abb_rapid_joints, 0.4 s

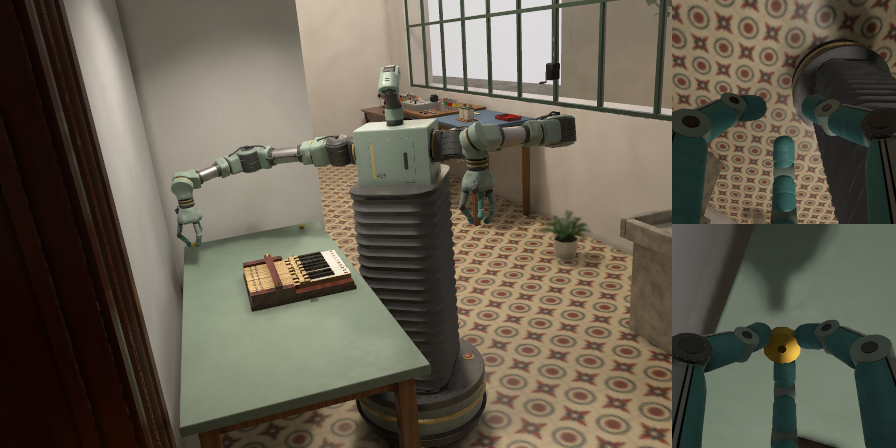R joints 74 88 -85 52 -113 97 -9, 292 -767 85, 0 0 -100, -55 83 0, 20, tips 0 -19 146, 15 9 145, -15 9 145. L joints 114 69 -102 125 -115 115 -40, 371 330 221, 0 0 -100, 52 -85 0, 32, tips 0 24 147, 20 -12 147, -21 -12 147. Torso joints 349. Base. Camera 1965 555 771, -87 -38 -31, -36 93 -12
T_ROB_R: MoveAbsJ [74.1,87.8,-84.9,52.4,-113.0,96.9,-8.9], vmax, fine, tool0;
T_ROB_R: g_MoveTo 19.9;
T_ROB_R: Set_thumb [0.0,-19.0,145.7];
T_ROB_R: Set_index [15.0,8.8,145.1];
T_ROB_R: Set_middle [-14.8,9.2,145.0];
T_ROB_L: MoveAbsJ [113.9,68.6,-101.6,125.5,-115.0,114.8,-40.3], vmax, fine, tool0;
T_ROB_L: g_MoveTo 31.5;
T_ROB_L: Set_thumb [0.0,23.6,146.7];
T_ROB_L: Set_index [20.2,-12.1,146.8];
T_ROB_L: Set_middle [-20.9,-12.1,146.6];
Set_torso [349.3];
Set_base [0.0,0.0,0.0];

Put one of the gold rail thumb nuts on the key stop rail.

T_ROB_R: MoveAbsJ [78.4,89.4,-80.1,73.2,-123.5,106.9,-4.0], vmax, fine, tool0;
T_ROB_R: g_MoveTo 5.1;
T_ROB_R: Set_thumb [0.0,3.1,133.6];
T_ROB_R: Set_index [-9.0,-6.2,128.1];
T_ROB_R: Set_middle [8.3,-7.6,128.0];
T_ROB_L: MoveAbsJ [113.9,68.6,-101.6,125.4,-115.0,114.7,-40.3], vmax, fine, tool0;
T_ROB_L: g_MoveTo 31.4;
T_ROB_L: Set_thumb [0.0,23.7,146.7];
T_ROB_L: Set_index [20.3,-12.1,147.1];
T_ROB_L: Set_middle [-20.4,-11.9,147.0];
Set_base [0.1,0.0,0.0];
